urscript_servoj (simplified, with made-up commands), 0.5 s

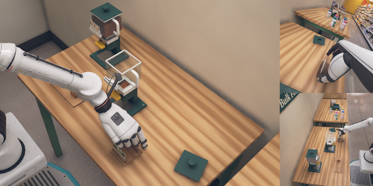R joints 26 -2 132 -65 36 103, 479 -290 83, 26 1 -97, 3 -100 -1, 70, tips 22 4 177, 21 129 178, 9 62 105, -14 57 94, -30 55 85. Torso joints 382. Base. Camera 14 -847 1169, 44 49 -75, 76 -65 1
servoj([0.4553, -0.0309, 2.3089, -1.1402, 0.6349, 1.7938])
rq_move(124)
set_thumb([0.022, 0.004, 0.177])
set_index([0.021, 0.129, 0.178])
set_middle([0.009, 0.062, 0.105])
set_ring([-0.014, 0.057, 0.094])
set_little([-0.030, 0.055, 0.085])
set_torso([0.382])
set_base([0.000, 0.000, 0.0000])

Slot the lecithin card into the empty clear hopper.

servoj([0.4475, 0.0190, 2.3384, -1.2705, 0.5982, 1.9624])
rq_move(146)
set_thumb([0.022, 0.014, 0.177])
set_index([0.021, 0.120, 0.178])
set_middle([0.008, 0.062, 0.105])
set_ring([-0.014, 0.057, 0.093])
set_little([-0.030, 0.055, 0.084])
